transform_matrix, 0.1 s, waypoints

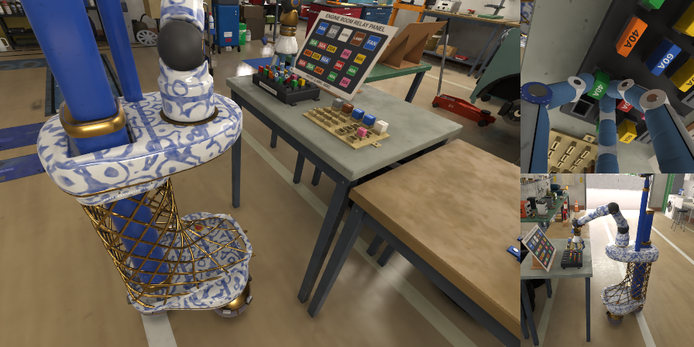R 487 153 925, -1 0 -100, 100 1 -1, 8, tips 0 -23 147, 5 3 146, -5 3 147. Base. Camera -129 -655 1254, 44 64 -63, 85 -52 7
matrix: -0.008 1.000 -0.011 0.487 1.000 0.008 0.002 0.153 0.002 -0.011 -1.000 0.925; gripper: 0.008; thumb: 0.000 -0.023 0.147; index: 0.005 0.003 0.146; middle: -0.005 0.003 0.147
base: 0.000 0.000 0.000

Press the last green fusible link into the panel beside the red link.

matrix: -0.008 1.000 -0.011 0.488 1.000 0.008 0.002 0.153 0.002 -0.011 -1.000 0.926; gripper: 0.011; thumb: 0.000 -0.025 0.147; index: 0.007 0.003 0.146; middle: -0.006 0.003 0.147
